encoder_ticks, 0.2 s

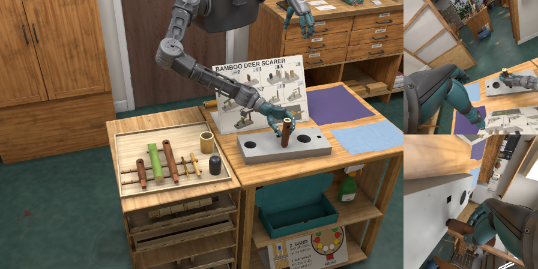R joints 67 48 -98 91 -24 -20 27, 689 -197 837, 89 -23 -39, 22 97 -5, 24, tips 15 27 124, 21 66 125, 4 67 125, -13 65 121. L joints 98 18 -72 101 64 -103 76, 509 -24 1160, 0 0 -100, -100 0 0, 96, tips 15 12 123, 21 -106 124, 4 -106 125, -13 -107 122. Torso joints 385. Base. Camera 1637 -1176 1786, -69 43 -58, 54 84 -2
2814,2594,937,3079,1776,1815,2359,24,15,27,124,21,66,125,4,67,125,-13,65,121,3168,2249,1234,3192,2781,878,2908,96,15,12,123,21,-106,124,4,-106,125,-13,-107,122,385,0,0,2048

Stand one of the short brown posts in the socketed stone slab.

2800,2590,945,3070,1761,1818,2366,9,15,44,119,21,58,123,4,63,124,-12,61,120,3168,2249,1234,3192,2781,878,2908,96,15,12,123,21,-106,124,4,-106,125,-13,-107,122,385,0,0,2048
